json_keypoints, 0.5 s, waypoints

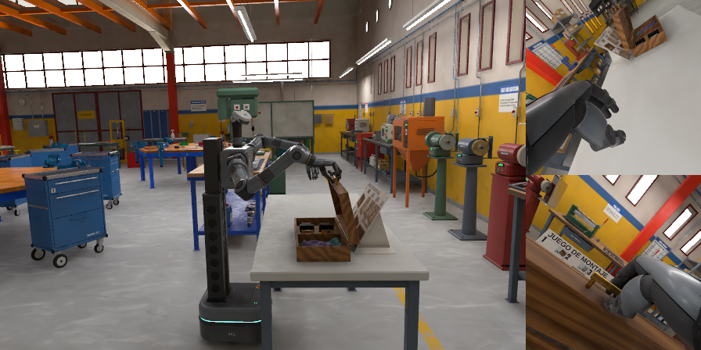R 606 -577 1121, 44 2 -90, 90 3 44, 6, tips 17 36 124, 24 58 125, 6 58 125, -13 40 67. L 528 272 995, 9 -15 -98, -49 85 -17, 34, tips 17 -22 124, 26 -72 124, 6 -72 124, -13 -40 67. Base. Camera 441 -2444 1429, -9 98 -15, 100 9 -3
{"right": {"points": [553.4, -579.1, 1229.3, 593.9, -577.4, 1115.7, 617.3, -576.7, 1127.0], "thumb": [16.7, 35.6, 123.5], "index": [24.5, 57.8, 124.8], "middle": [5.6, 58.4, 124.7], "ring": [-13.1, 40.2, 66.7]}, "left": {"points": [517.1, 289.8, 1113.4, 514.2, 294.9, 990.5, 540.9, 248.9, 999.9], "thumb": [17.1, -21.8, 123.5], "index": [25.9, -72.4, 124.2], "middle": [5.6, -72.2, 124.1], "ring": [-13.1, -40.2, 66.9]}, "base": [0.0, 0.0, 0.000]}

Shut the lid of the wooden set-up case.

{"right": {"points": [502.8, -580.8, 1214.1, 551.0, -578.5, 1103.4, 573.5, -577.7, 1116.3], "thumb": [16.8, 35.3, 123.6], "index": [24.7, 56.3, 123.8], "middle": [5.6, 58.6, 124.8], "ring": [-13.5, 40.3, 66.6]}, "left": {"points": [516.8, 289.8, 1113.6, 513.9, 295.1, 990.7, 540.7, 248.9, 1000.0], "thumb": [17.2, -21.5, 123.5], "index": [25.4, -72.5, 124.2], "ring": [-13.3, -39.9, 66.3]}}
